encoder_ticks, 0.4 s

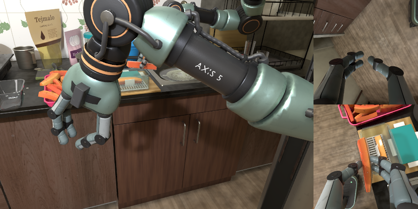R joints -16 33 120 28 -71 98, 444 -322 957, 47 8 -88, 15 -99 0, 16, tips 0 -15 145, 12 17 146, -12 20 147. L joints 2 14 115 20 -92 -9, 502 260 998, 41 -12 -91, -87 25 -42, 9, tips 0 13 145, 12 -13 147, -12 -13 147. Torso joints 853. Base. Camera 351 583 1238, 3 -89 -46, -100 -5 3
1867,2422,3414,2371,1239,3160,16,0,-15,145,12,17,146,-12,20,147,2076,2205,3361,2270,999,1951,9,0,13,145,12,-13,147,-12,-13,147,853,0,0,2048

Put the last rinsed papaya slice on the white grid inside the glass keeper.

2184,2321,3117,2405,935,2979,2,0,-7,142,12,11,144,-12,13,145,2074,2206,3363,2272,999,1952,9,0,13,145,12,-12,147,-12,-12,147,853,0,0,2048
